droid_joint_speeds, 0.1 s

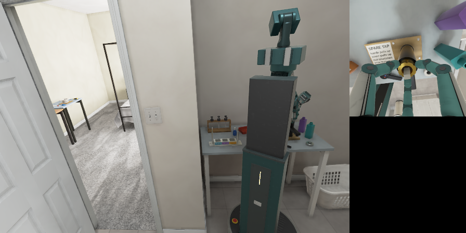R joints 8 41 52 39 -97 88, 593 -5 171, 0 -1 -100, -4 -100 1, 42, tips 0 -30 151, 25 14 151, -25 14 152. Torso joints 820. Base. Camera -1124 -257 911, 66 65 -38, 66 -74 -11

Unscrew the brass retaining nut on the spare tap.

[-0.09, -0.52, 0.94, -0.47, 1.00, 1.92, 0.68, 0.000, 0.000, 0.000, 0.000, 0.000, 0.000, 0.000, 0.000, 0.000, 0.000, 0.000, 0.000, 0.00]
